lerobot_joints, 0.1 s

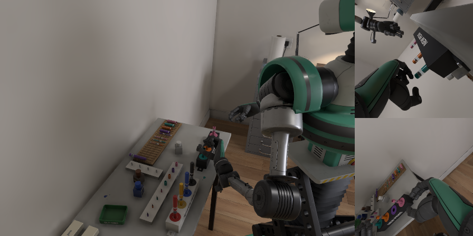R joints 32 14 -44 71 84 -47 31, 472 106 104, -42 86 -30, 87 29 -40, 26, tips 15 27 124, 24 67 125, 6 68 125, -10 40 67, -21 39 60. L joints -46 18 2 109 24 40 -106, 319 338 118, 76 61 21, -63 78 1, 13, tips 18 -28 106, 17 -66 107, 6 -44 74, -10 -40 66, -22 -39 59. Torso joints 324. Base. Camera -564 687 840, 81 -23 -54, -27 -96 0
{"right_j1.pos": 32.1, "right_j2.pos": 13.6, "right_j3.pos": -44.3, "right_j4.pos": 71.0, "right_j5.pos": 84.0, "right_j6.pos": -47.4, "right_j7.pos": 31.2, "right_grip.pos": 27, "right_thumb_x.pos": 15.1, "right_thumb_y.pos": 26.9, "right_thumb_z.pos": 124.0, "right_index_x.pos": 23.5, "right_index_y.pos": 67.1, "right_index_z.pos": 125.2, "right_middle_x.pos": 6.5, "right_middle_y.pos": 67.8, "right_middle_z.pos": 125.0, "right_ring_x.pos": -10.1, "right_ring_y.pos": 40.3, "right_ring_z.pos": 66.5, "right_little_x.pos": -21.0, "right_little_y.pos": 39.1, "right_little_z.pos": 60.1, "left_j1.pos": -46.3, "left_j2.pos": 18.2, "left_j3.pos": 1.9, "left_j4.pos": 109.2, "left_j5.pos": 24.5, "left_j6.pos": 40.3, "left_j7.pos": -105.8, "left_grip.pos": 13, "left_thumb_x.pos": 17.6, "left_thumb_y.pos": -27.5, "left_thumb_z.pos": 106.4, "left_index_x.pos": 17.4, "left_index_y.pos": -66.4, "left_index_z.pos": 107.3, "left_middle_x.pos": 6.4, "left_middle_y.pos": -43.7, "left_middle_z.pos": 73.9, "left_ring_x.pos": -9.8, "left_ring_y.pos": -40.0, "left_ring_z.pos": 65.8, "left_little_x.pos": -21.5, "left_little_y.pos": -39.0, "left_little_z.pos": 59.0, "t1.pos": 323.8, "forward.pos": 0.0, "left.pos": 0.0, "turn_left.pos": 0.0}

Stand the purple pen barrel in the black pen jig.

{"right_j1.pos": 32.1, "right_j2.pos": 13.6, "right_j3.pos": -44.3, "right_j4.pos": 70.9, "right_j5.pos": 84.0, "right_j6.pos": -47.4, "right_j7.pos": 31.1, "right_grip.pos": 27, "right_thumb_x.pos": 15.2, "right_thumb_y.pos": 26.7, "right_thumb_z.pos": 124.0, "right_index_x.pos": 23.3, "right_index_y.pos": 67.1, "right_index_z.pos": 125.2, "right_middle_x.pos": 6.5, "right_middle_y.pos": 67.8, "right_middle_z.pos": 124.9, "right_ring_x.pos": -10.2, "right_ring_y.pos": 40.4, "right_ring_z.pos": 66.5, "right_little_x.pos": -20.8, "right_little_y.pos": 38.6, "right_little_z.pos": 59.4, "left_j1.pos": -51.0, "left_j2.pos": 17.9, "left_j3.pos": 10.7, "left_j4.pos": 123.4, "left_j5.pos": 33.0, "left_j6.pos": 20.9, "left_j7.pos": -102.1, "left_grip.pos": 13, "left_thumb_x.pos": 17.6, "left_thumb_y.pos": -26.9, "left_thumb_z.pos": 106.0, "left_index_x.pos": 17.3, "left_index_y.pos": -66.6, "left_index_z.pos": 107.2, "left_middle_x.pos": 6.4, "left_middle_y.pos": -43.9, "left_middle_z.pos": 74.2, "left_ring_x.pos": -9.9, "left_ring_y.pos": -40.0, "left_ring_z.pos": 65.2, "left_little_x.pos": -21.2, "left_little_y.pos": -39.0, "left_little_z.pos": 59.1, "t1.pos": 323.9, "forward.pos": 0.0, "left.pos": 0.0, "turn_left.pos": 0.0}
